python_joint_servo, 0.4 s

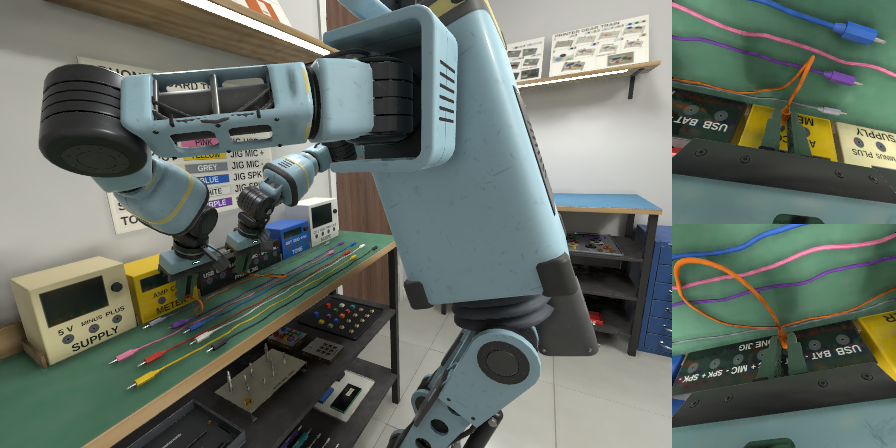R joints 103 -13 -117 65 -113 62 -89, 533 117 848, 44 0 -90, 0 100 0, 10. L joints 109 50 -121 105 53 -49 73, 532 288 847, 43 0 -90, 0 100 0, 10. Torso joints 467. Base. Camera -157 659 1143, 54 -81 -22, -84 -54 -6
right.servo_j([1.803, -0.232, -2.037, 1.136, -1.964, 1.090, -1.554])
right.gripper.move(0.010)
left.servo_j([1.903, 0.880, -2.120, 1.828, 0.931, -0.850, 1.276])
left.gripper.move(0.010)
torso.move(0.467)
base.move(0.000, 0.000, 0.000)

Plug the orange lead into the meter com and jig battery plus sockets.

right.servo_j([1.799, -0.234, -2.036, 1.121, -1.961, 1.086, -1.566])
right.gripper.move(0.000)
left.servo_j([1.901, 0.873, -2.117, 1.812, 0.941, -0.845, 1.266])
left.gripper.move(0.000)
